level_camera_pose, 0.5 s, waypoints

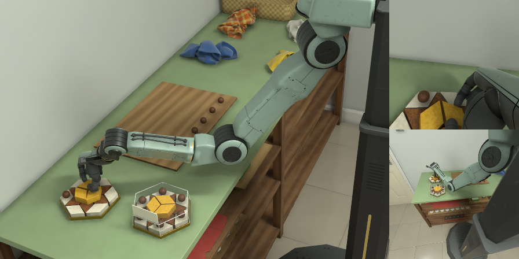R -449 1169 1356, -25 96 -15, -52 0 85, 15, tips 23 32 129, 23 79 131, 8 53 82, -13 50 73. Base. Camera 1996, -5 58 81, 100 8 0
R388792589475596485448500585015t500500500i500500500m500500500r500500500 B500500500

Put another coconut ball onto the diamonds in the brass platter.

R388792589475596485448500586022t500494501i499506500m500500504r500499504
